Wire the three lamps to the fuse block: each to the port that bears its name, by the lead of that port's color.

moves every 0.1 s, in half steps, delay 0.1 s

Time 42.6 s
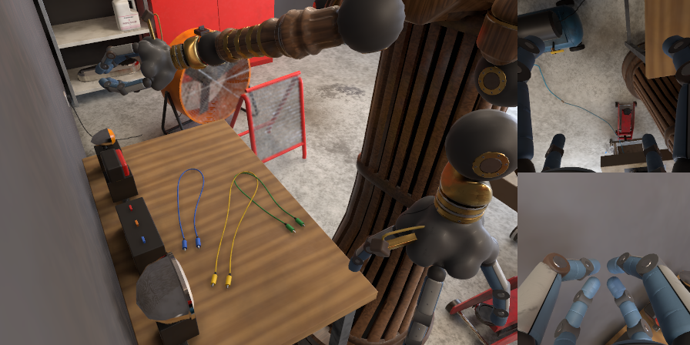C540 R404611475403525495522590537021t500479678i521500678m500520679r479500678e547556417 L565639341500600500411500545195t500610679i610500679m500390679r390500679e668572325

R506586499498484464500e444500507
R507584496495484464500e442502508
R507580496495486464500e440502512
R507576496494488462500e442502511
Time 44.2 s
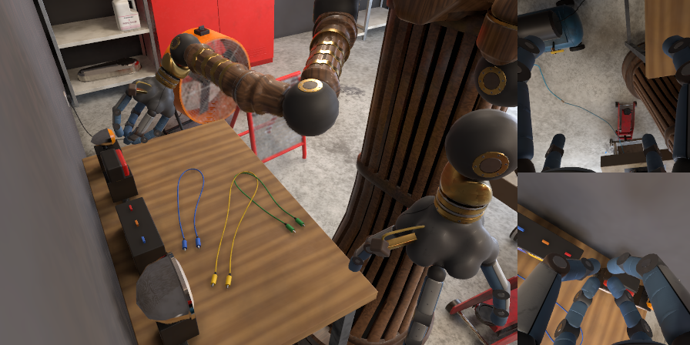C540 R409651471438574474460500592021t500479678i521500678m500520679r479500678e525598416 L565639341501600500411500545195t500610679i610500679m500390679r390500679e668572325

R500500504565420531500
R500498504564420530500
R499500503566422529500e499622549
R498500504567422530500
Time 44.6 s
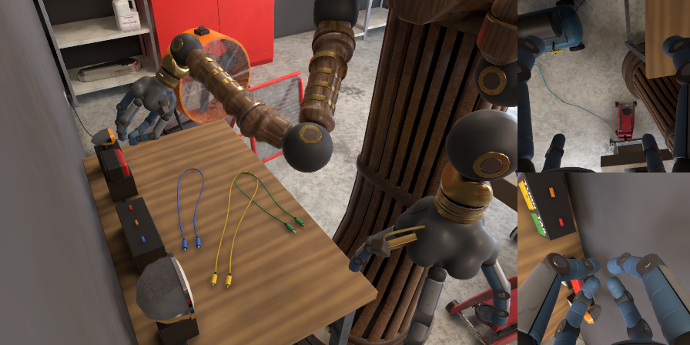C540 R409651471438574473424450541021t500479678i521500678m500520679r479500678e526626423 L565639341500600500411500545195t500610679i610500679m500390679r390500679e668572325

R500500504567420530500e494612564
R500500504566420529500
R499500503566420529500
R500500504566420529500e486590583
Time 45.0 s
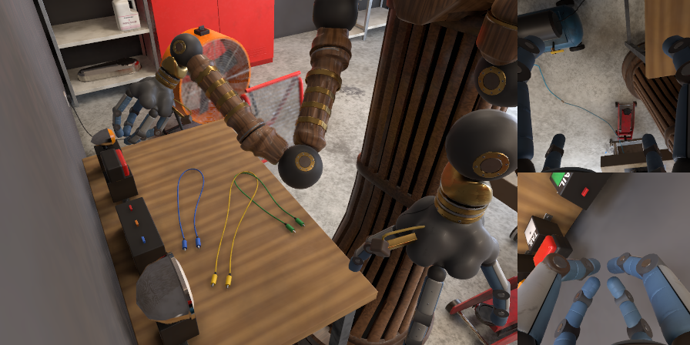C540 R409651471438574474436433464021t500479678i521500678m500520679r479500678e525651437 L565639341500600500411500545195t500610679i610500679m500390679r390500679e668572325

R500500504564420530500
R499498503565420531500e483570582
R499500503564422530500
R499498503560428527500
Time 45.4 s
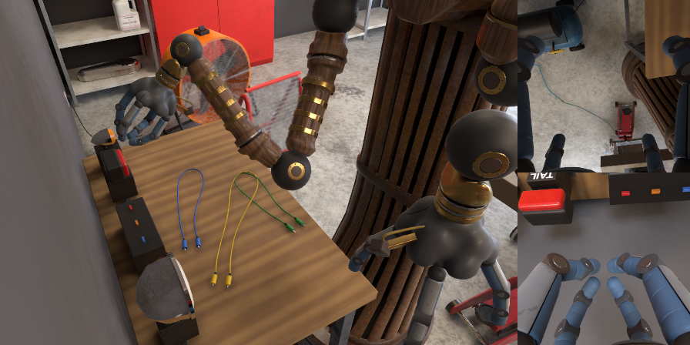C540 R409651471438573473489458410021t500479678i521500678m500520679r479500678e521669456 L565639341500600500411500545195t500610679i610500679m500390679r390500679e668572325

R500498504555434526500
R500500504556432525500
R500500504560426527500
R500500504564422530500
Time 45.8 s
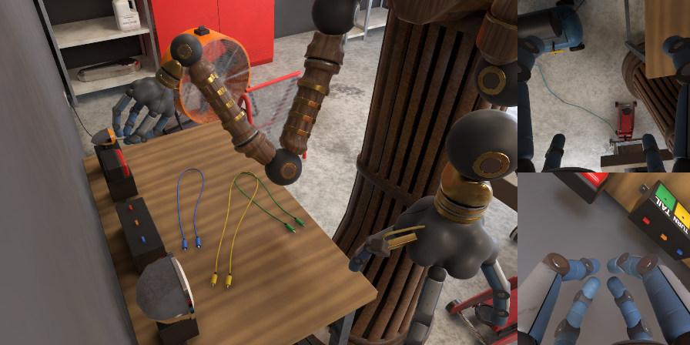C540 R409651471438574473543504410021t500479678i521500678m500520679r479500678e517679471 L565639341500600500411500545195t500610679i610500679m500390679r390500679e668572325

R500498504566422529500e488520551
R499498503566422529500
R501498502567420530500
R500500504554434524500
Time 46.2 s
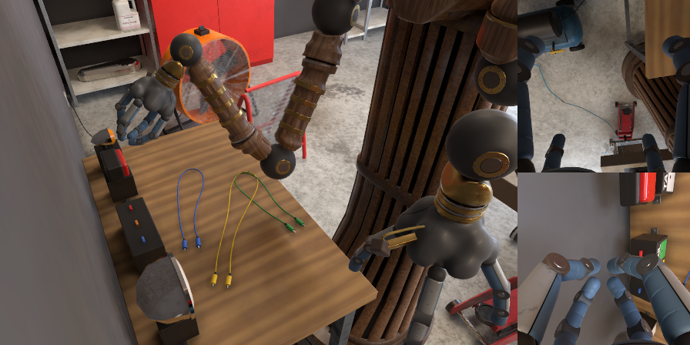C540 R409651471438574473577552462021t500479678i521500678m500520679r479500678e513683483 L565639341500600500411500545195t500610679i610500679m500390679r390500679e668572325

R500498504530462515500e488510535
R499498503514482508500e486510543
R499498503510486506500e485510549
R500498504509486504500e483508554
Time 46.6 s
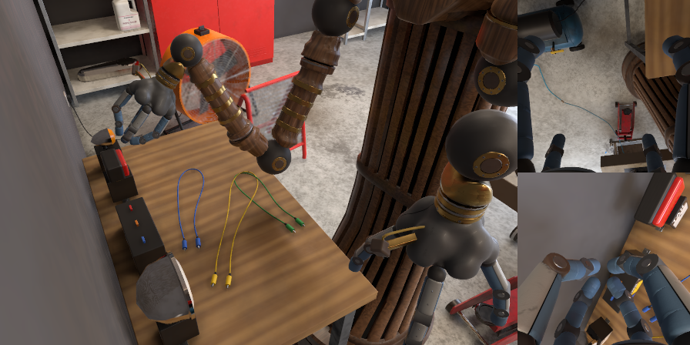C540 R409650471437573473576565497021t500479678i521500678m500520679r479500678e510686492 L565639341500600500411500545195t500610679i610500679m500390679r390500679e668572325

R500500504509488504500e484506556
R500500504510488506500e483506554
R501500502510486506500e481504555
R501498502509486504500e480500556
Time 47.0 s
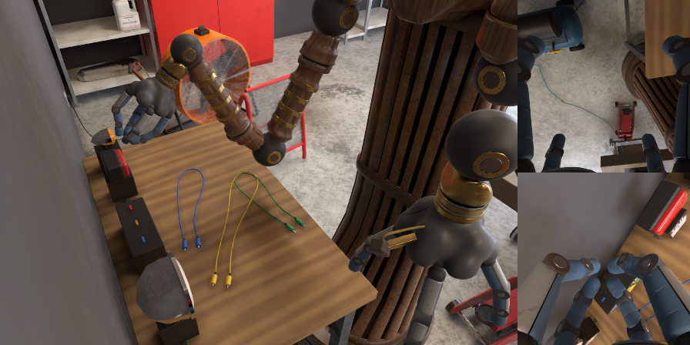C540 R409651471437573474574567510021t500479678i521500678m500520679r479500678e507687504 L565639341500600500411500545195t500610679i610500679m500390679r390500679e668572325

R500498504509486504500e481498555
R500500504509486504500e481498555
R501500502509486504500e480496556
R501498502510486506500e477492560
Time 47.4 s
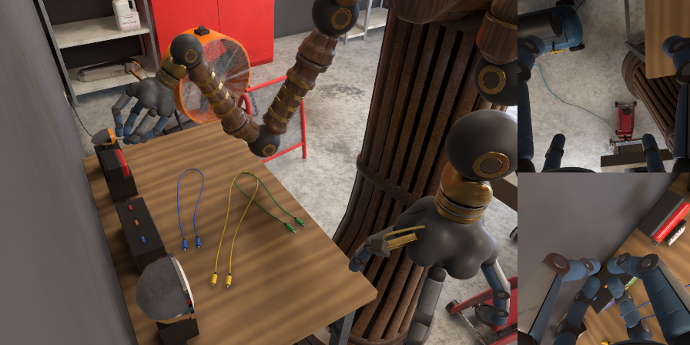C540 R409651471437573473570568523021t500479678i521500678m500520679r479500678e503687516 L565639341500600500411500545195t500610679i610500679m500390679r390500679e668572325

R500498504510484506500e477490563
R500498504510484506500e476486565
R501498502512484505500e474480566
R501498502513484506500e472476567
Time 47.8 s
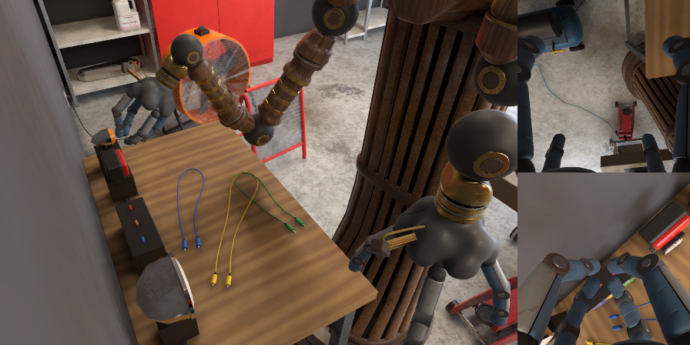C540 R409651471437573473563568537021t500479678i521500678m500520679r479500678e498685530 L565639341500600500411500545195t500610679i610500679m500390679r390500679e668572325

R499498503512482505500e473476565
R502500503512482505500e472474563
R502498503512484505500e472468563
R501498502512484505500e472464563
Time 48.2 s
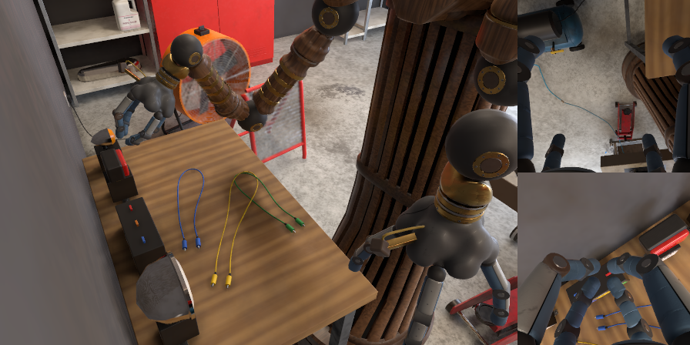C540 R409651471437573473555566551021t500479678i521500678m500520679r479500678e492680544 L565639341500600500411500545195t500610679i610500679m500390679r390500679e668572325

R499498503512484505500e472460563
R505504504513482506500e477458572
R516518504517476509500e485450592
R529538506518472510500e499446609
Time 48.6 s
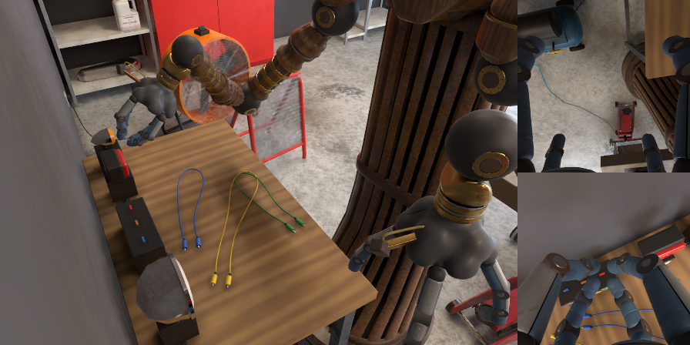C540 R410652471437573473544563564021t500479678i521500678m500520679r479500678e487671558 L565639341501600500411500545195t500610679i610500679m500390679r390500679e668572325

R540558509515472510500e517450611
R549570508513474506500e525448606
R553574508510476506500e521436599
R552574506508478505500e510422596
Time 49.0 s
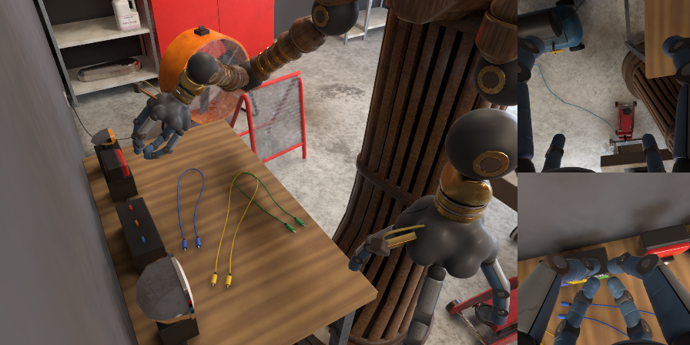C540 R418665472437571470526556579021t500479678i521500678m500520679r479500678e490660582 L565639341501600500411500545195t500610679i610500679m500390679r390500679e668572325

R552574506506478503500e500412586
R551574507506476503500e492404572
R551574507504476502500e484400560
R552572506502474503500e475396547
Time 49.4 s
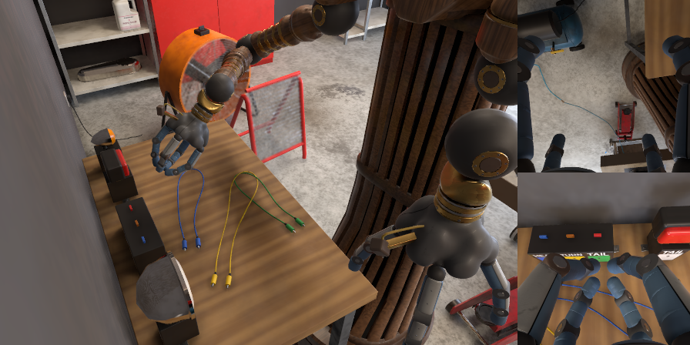C540 R430682474439571464510552585021t500479678i521500678m500520679r479500678e491643600 L565639341501600500411500545195t500610679i610500679m500390679r390500679e668572325

R551572507502470503500e468396533
R545564506502466503500e465400519
R533546504501464502500e464404510
R520528502500470500500e471424506
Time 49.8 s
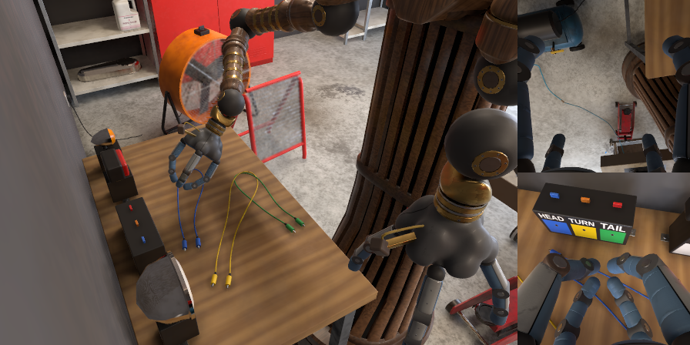C540 R440697475446570453490551586021t500479678i521500678m500520679r479500678e486622608 L565639341501600500411500545195t500610679i610500679m500390679r390500679e668572325

R510510501500482500500e480456498
Re488482495
hold
hold
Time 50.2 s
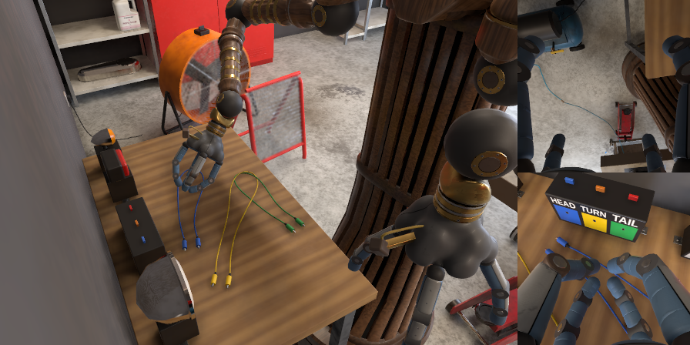C540 R442700475452570447481550584021t500479678i521500678m500520679r479500678e483612609 L565639341501600500411500545195t500610679i610500679m500390679r390500679e668572325

hold
hold
R501498497
R500498496
R501498497
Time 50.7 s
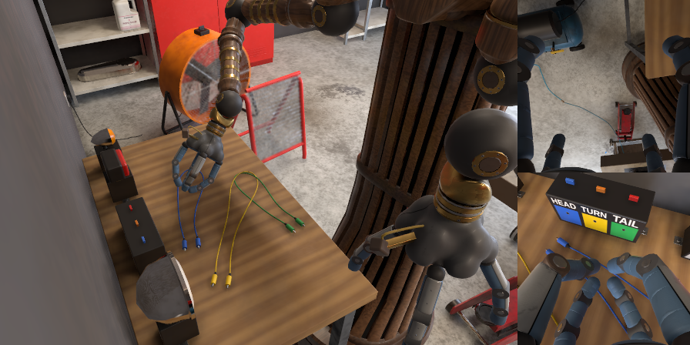C540 R442700475452570447481550584021t500479678i521500678m500520679r479500678e482612609 L565639341501600500411500545195t500610679i610500679m500390679r390500679e668572325

hold
hold
R500484500500494500500e476456491
R498474497500486500500e458416483
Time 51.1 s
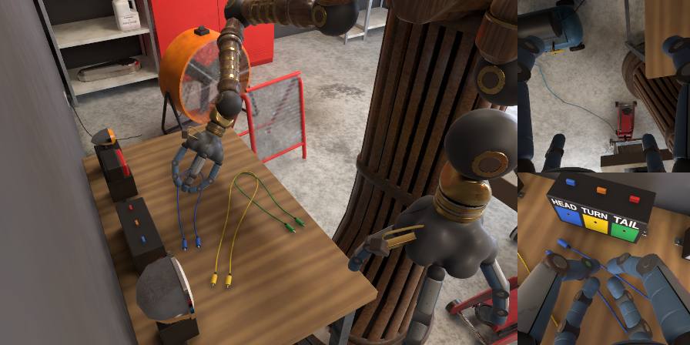C540 R442699474452570447481550584021t500479678i521500678m500520679r479500678e482612609 L565639341501600500411500545195t500610679i610500679m500390679r390500679e668572325

R495478491500476500500e451398476
R494486490498468501500e454398469
R494492490500464500500e457408467
R493498488499462498500
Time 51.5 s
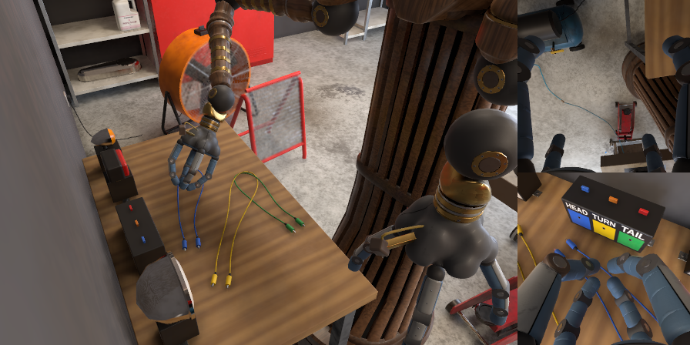C540 R441695472461569440467551580021t500479678i521500678m500520679r479500678e473592604 L565639341501600500411500545195t500610679i610500679m500390679r390500679e668572325

R492504486499460498500
R492508486500460500500e459444450
R492510486500462500500e461458449
R493516483500462500500
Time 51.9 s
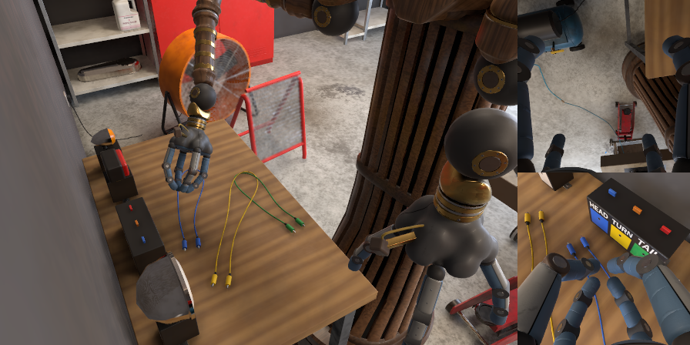C540 R439696469480569431445551567021t500479678i521500678m500520679r479500678e465579596 L565639341501600500411501545195t500610679i610500679m500390679r390500679e668572325

R492520482500462500500
R493524481499462498500e466512450
R494528478500464500500e472530461
R497534479500468500500e474540464
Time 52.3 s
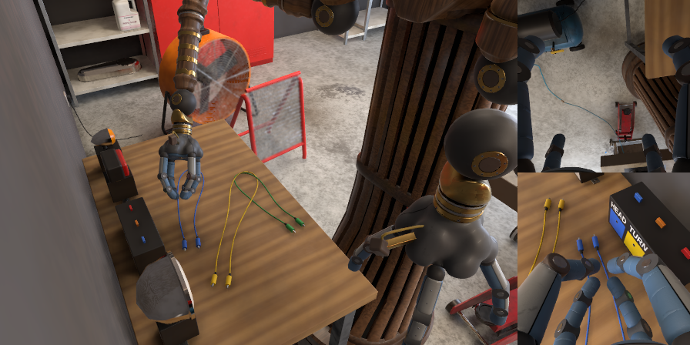C540 R438701465501569428429551548021t500479678i521500678m500520679r479500678e458577586 L565639341501600500411500545195t500610679i610500679m500390679r390500679e668572325

R498538480500476500500e478548467
R502540483500484500500e485550474 Le495504499
R503524489e493530488
Re497506495
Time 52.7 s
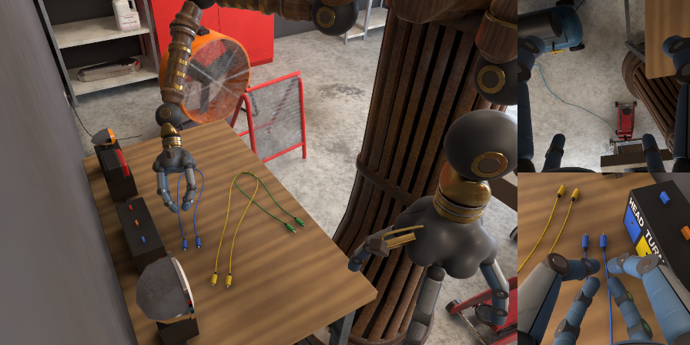C540 R438709460515569429421551533021t500479678i521500678m500520679r479500678e454587580 L565639342501600500411500545195t500610679i610500679m500390679r390500679e668572325

R503498501
hold
R502502496
R508514467
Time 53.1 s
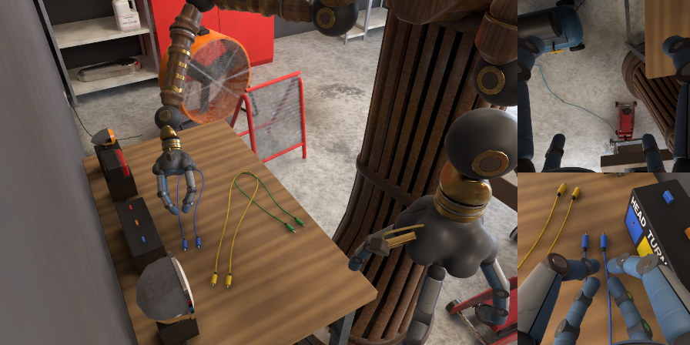C540 R438710460515569429421551533021t500479678i521500678m500520679r479500678e454588579 L565639341501600500411500545195t500610679i610500679m500390679r390500679e668572326

R514528436502500499500
R516534421
R516534425
R512528458501500502500
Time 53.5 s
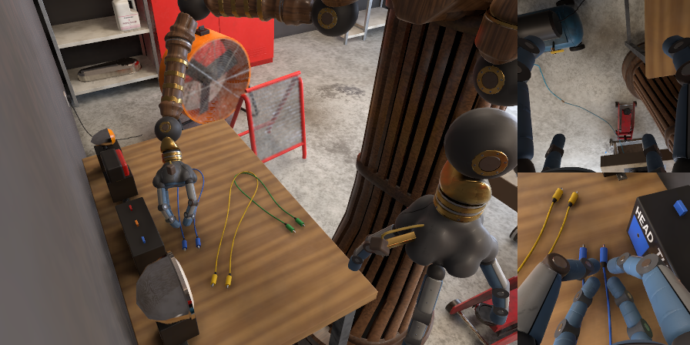C540 R440715448516569430421551533021t500479678i521500678m500520679r479500678e449593569 L565639341501600500411501545195t500610679i610500679m500390679r390500679e668572325

R506522490
R502514503
R502508503
R501506502
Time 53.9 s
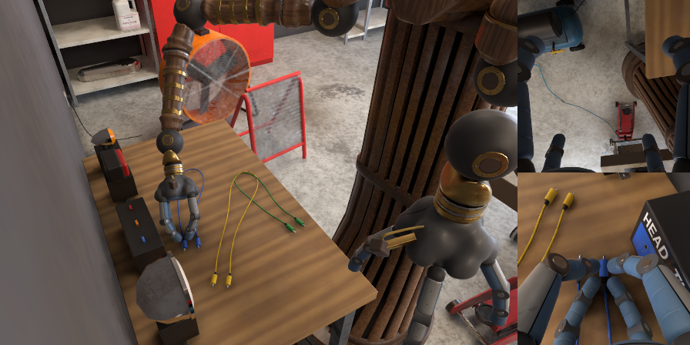C540 R442721442515570430421551533021t500479678i521500678m500520679r479500678e447597564 L565639341501600500411500545195t500610679i610500679m500390679r390500679e668572326

R500506500
Rr500501501
Rm499502501r499502501
Rm499503502
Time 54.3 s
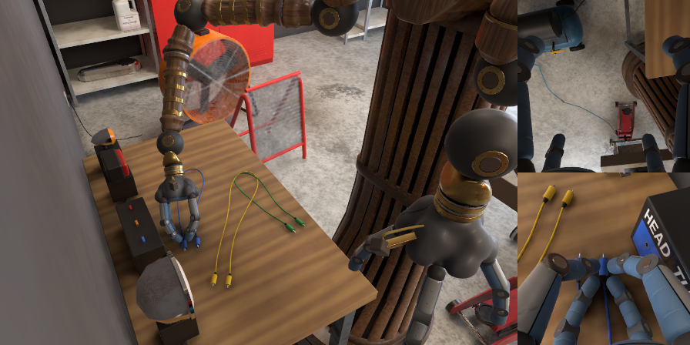C540 R442722443515570430421551533020t500479678i521500678m501519678r481498678e447598564 L565639341501600500411500545195t500610679i610500679m500390679r390500679e668572325

Rr498503502
Rt500502500i498500500m499500501r501502501
R501506502t500504500i496500501m499497501r503502501
R501508502t500504500r504501500
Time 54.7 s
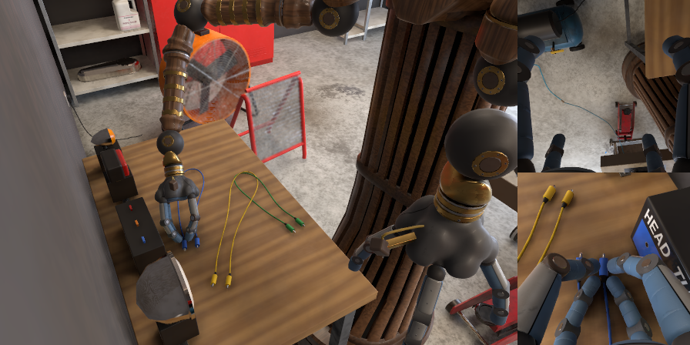C540 R442722443515570430421551534019t500480678i521500678m501518678r481499679e447598563 L565639341501600500411500545195t500610679i610500679m500390679r390500679e668572325

Rt500504500i495500500m499498501
Rt500503499i495500497m498498499r503502499
R503500501t500505497i491500495m498494496r507502496
R501496502t500505498m498493497r508502497
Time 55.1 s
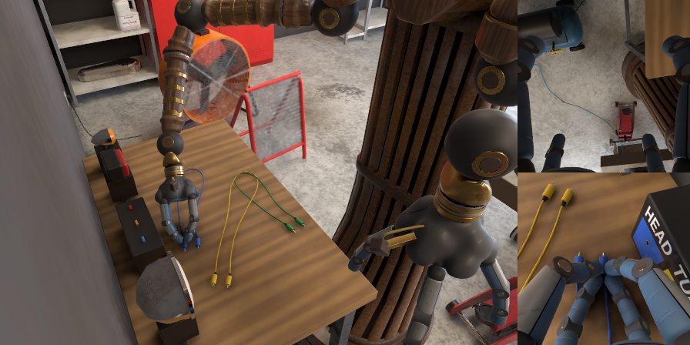C540 R442723443515570430421551533009t500485678i515500679m502513678r486498678e447599564 L565639341501600500411500545195t500610679i610500679m500390679r390500679e668572325

R501490502t500504498r507502497
R501484502i496501498m498494497
R503478501i496501498
R503474501
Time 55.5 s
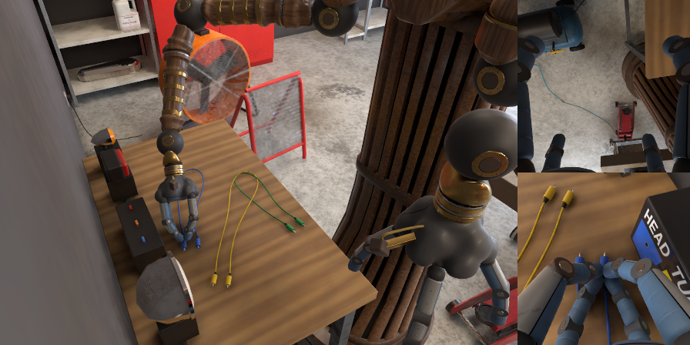C540 R442721443515570430421551533006t500487677i512499676m502513678r488498678e447597564 L565639341501600500411500545195t500610679i610500679m500390679r390500679e668572326

R500472500
R498472501m498493497
R501482502
hold
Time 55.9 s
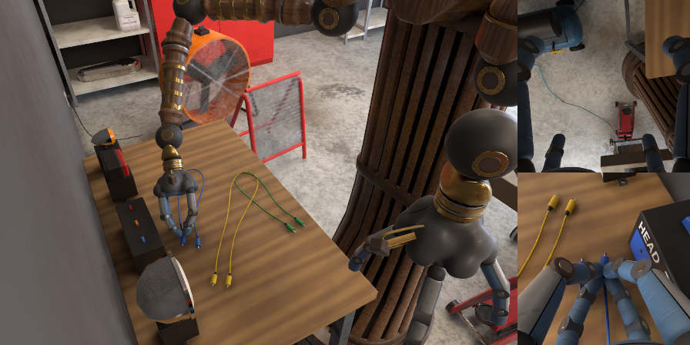C540 R442715443515570430421551533006t500487677i512500676m502513678r488498678e447592564 L565639341501600500411500545195t500610679i610500679m500390679r390500679e668572326

hold
hold
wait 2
R502498503
hold
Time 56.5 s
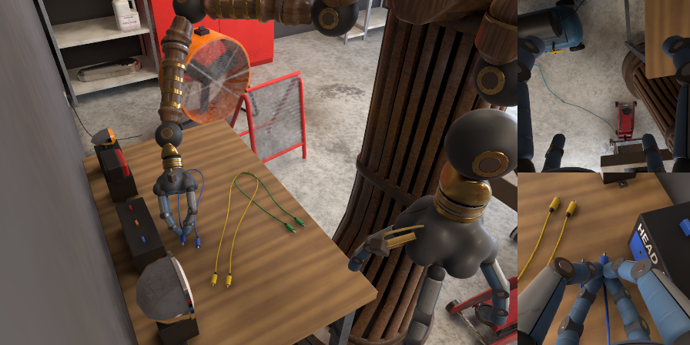C540 R442715443515570430421551533006t500487677i512499676m502513678r488498678e447592565 L565639341501600500411500545195t500610679i610500679m500390679r390500679e668572326

hold
hold
R505496501500508500500
R511494503500516500500
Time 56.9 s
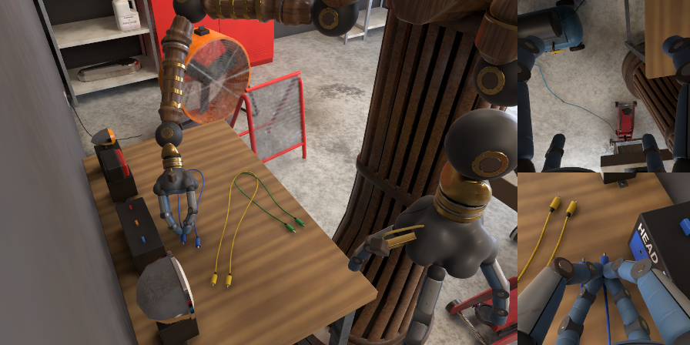C540 R442715443515570430421551534006t500487677i512499676m502513678r488498678e447592565 L565639341501600500411500545195t500610679i610500679m500390679r390500679e668572326

R516492504500526500500
R520494502500532500500
R520494502498536501500
R520496502498538501500e503512505
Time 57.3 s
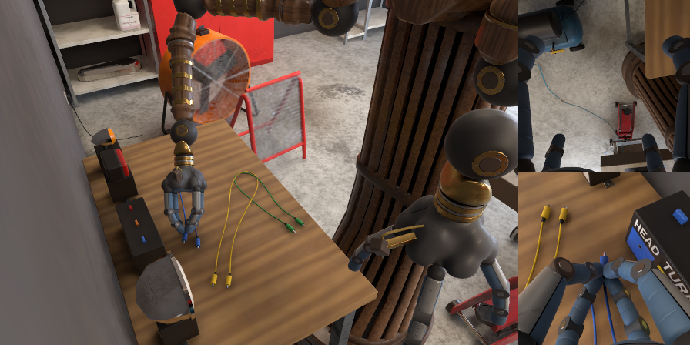C540 R444714443500570428429551549006t500487677i512499676m502513678r488498678e448589566 L565639341501600500411500545195t500610679i610500679m500390679r390500679e668572326

R520496502500538500500e502516503
R520498502500538500500e500522496
R519498500500538500500e500530496
R518498499500538500500e499538491
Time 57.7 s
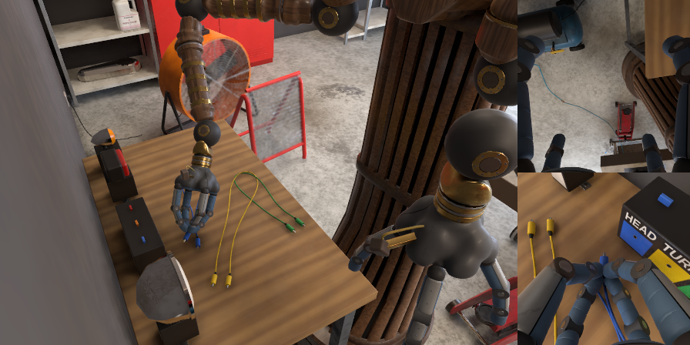C540 R448713444480570431447551567006t500487677i512499676m502513678r488498678e449592568 L565639341501600500411500545195t500610679i610500679m500390679r390500679e668572325

R518498499501538502500e499546487
R515498498501538502500e500552484
R514498496500538500500e499554479
R510498494498538501500e501560474
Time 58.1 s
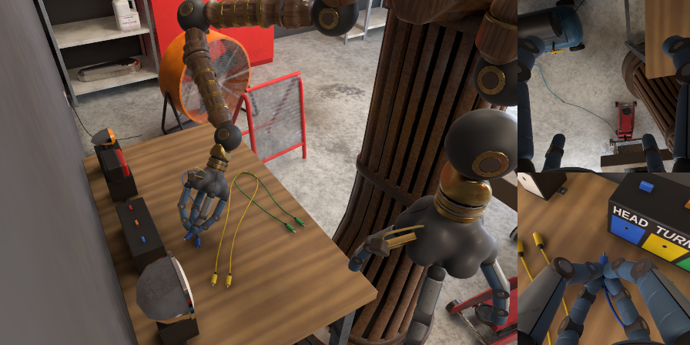C540 R450713443461570440468551580006t500487677i512499676m502513678r488498678e449602566 L565639341501600500411500545195t500610679i610500679m500390679r390500679e668572325

R508498493499538503500e503568470
R505498492501538502500e505570465
R500498488500536500500
R491498484500534500500
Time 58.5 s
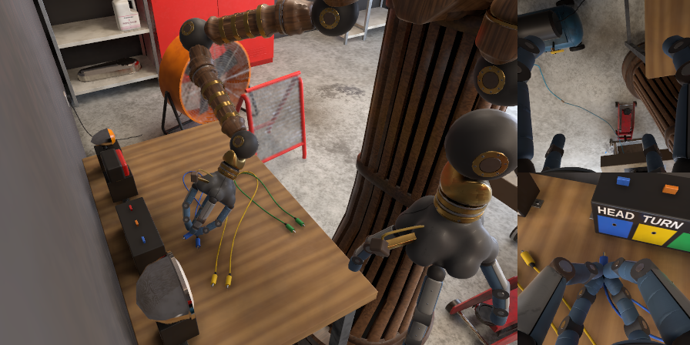C540 R451713442446570453492551586006t500487677i512499676m502513678r488498678e450615561 L565639341501600500411500545195t500610679i610500679m500390679r390500679e668572325

R481500483501526502500
R475498482499518503500
R484498489
R496498498500502500500
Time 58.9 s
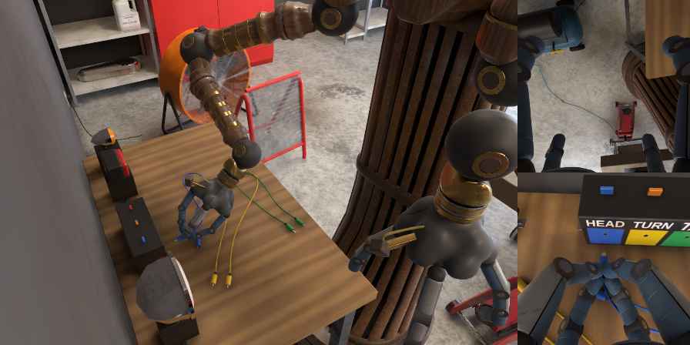C540 R447712439438569463506551586006t500487677i512499676m502513678r488498678e450623553 L565639341501600500411500545195t500610679i610500679m500390679r390500679e668572325

hold
hold
hold
R484500493495504508500
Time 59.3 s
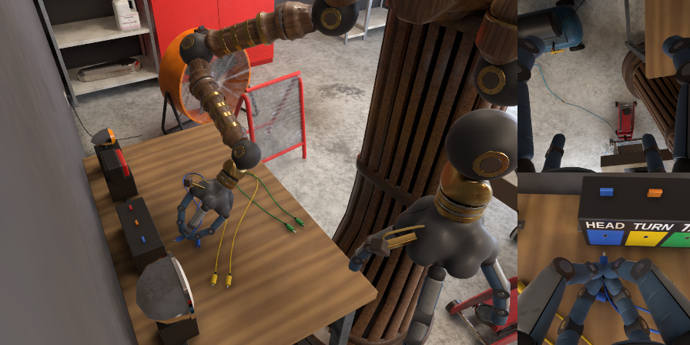C540 R446712439438570463506551586006t500487677i512499676m502513678r488498678e450624552 L565639341501600500411500545195t500610679i610500679m500390679r390500679e668572325

R469500486494508513500
R471500487496506509500
R481498491
R490496494
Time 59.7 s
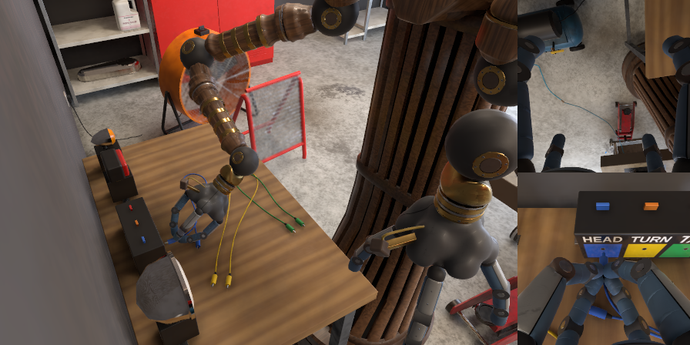C540 R441712436433565464507554584006t500487677i512499676m502513678r488498678e450626550 L565639341501600500411500545195t500610679i610500679m500390679r390500679e668572325

R494498497
R495498499e503504501
R493498500t500502499m498494497r506502497
R493498500
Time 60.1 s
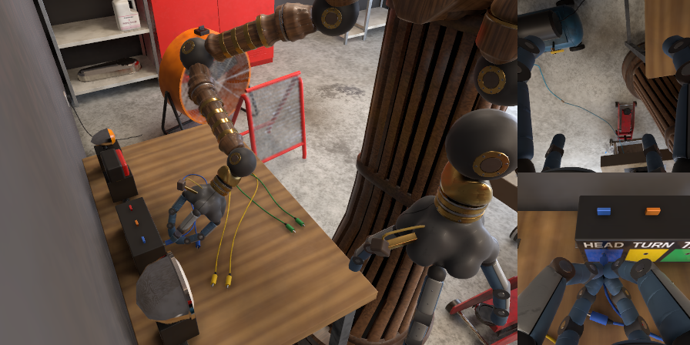C540 R439712435433565464507554584006t500487677i512500676m502513678r488499678e450626549 L565639341501600500411500545195t500610679i610500679m500390679r390500679e668572325

R496500500t500503498m499493496
Rr507501496
Rt500502499i497500499m499494497r506501497
hold
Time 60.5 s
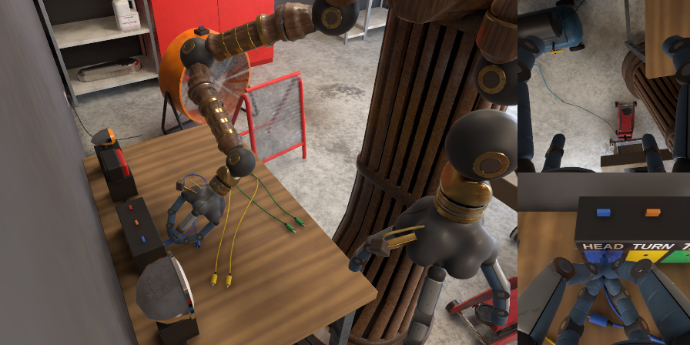C540 R439712435433565464507554584006t500487677i511500677m501513678r488499678e450626549 L565639341501600500411500545195t500610679i610500679m500390679r390500679e668572325

hold
R493496500
R490494499
R485494497
R481494495
R481496495
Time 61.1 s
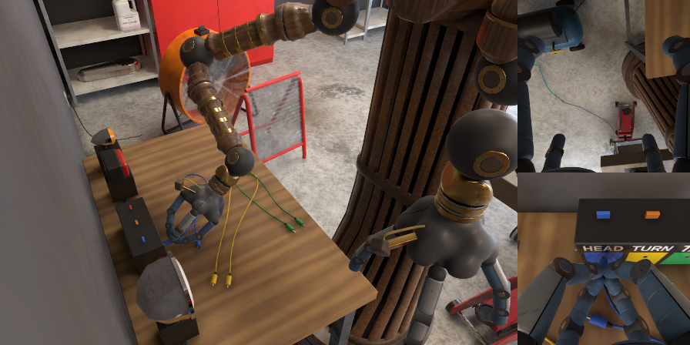C540 R438712434433565464507553584007t500487677i511500677m501514679r487500678e450625549 L565639341500600500411500545195t500610679i610500679m500390679r390500679e668572325

R478496494t500502499
R473496493
R472498491
hold
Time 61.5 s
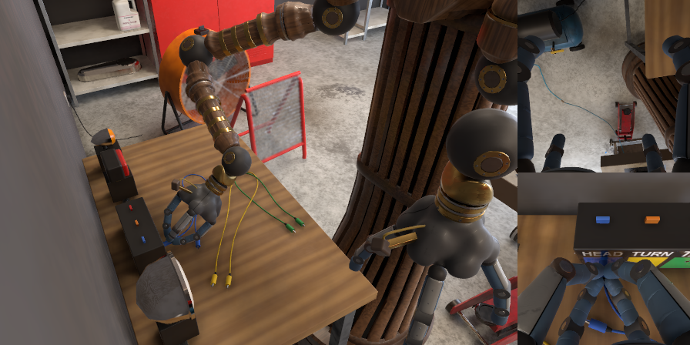C540 R437711433434566464507553584008t500488677i511500677m499516679r484502680e449624549 L566639341500600500411500545195t500610679i610500679m500390679r390500679e668572325

R480500498m501491495
R491504501
R502506503
R509504507
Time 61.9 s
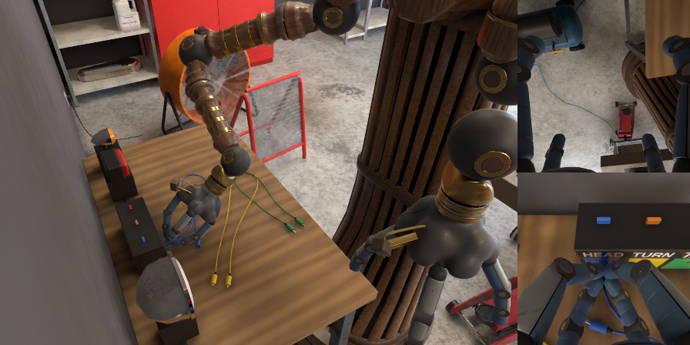C540 R437711433434566464507553584008t500488677i511500677m499516679r484501679e449624548 L566639341500600500411500545195t500610679i610500679m500390679r390500679e668572325

R510502508
R510500508t500499500i500500499m499497498r503501498
R511498507t500495501i506500501m499504500r496501500
R511496507t500492502i509501502m499508501r492501501
